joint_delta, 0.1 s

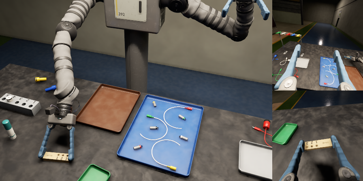R joints 79 1 -112 33 -131 26 49, 877 -42 871, 79 16 -59, 20 -98 0, 100. L joints -16 59 77 133 -128 90 -15, 395 532 1308, 98 2 -19, 2 -100 -4, 124. Camera 1322 423 1651, -74 -24 -63, -30 95 -1

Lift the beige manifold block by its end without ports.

R504503496514475513528496
